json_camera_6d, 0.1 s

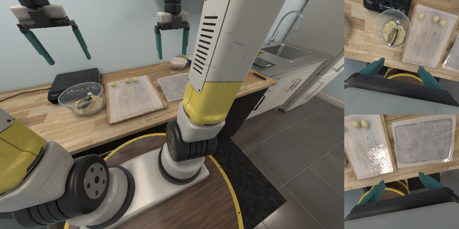R 2 -280 528, 0 68 74, 90 -31 29, 110. L -383 -212 431, 0 68 73, 91 -30 28, 110. Camera 496, 0 -68 -73
{"right": {"position": [0.002, -0.280, 0.528], "rotation": [-0.427, -0.665, 0.613, 0.904, -0.313, 0.290], "gripper": 0.110}, "left": {"position": [-0.383, -0.212, 0.431], "rotation": [-0.409, -0.669, 0.621, 0.912, -0.300, 0.278], "gripper": 0.110}}

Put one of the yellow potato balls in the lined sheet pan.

{"right": {"position": [-0.043, -0.279, 0.553], "rotation": [-0.450, -0.669, 0.591, 0.893, -0.330, 0.306], "gripper": 0.070}, "left": {"position": [-0.395, -0.209, 0.426], "rotation": [-0.410, -0.669, 0.620, 0.912, -0.300, 0.279], "gripper": 0.110}}
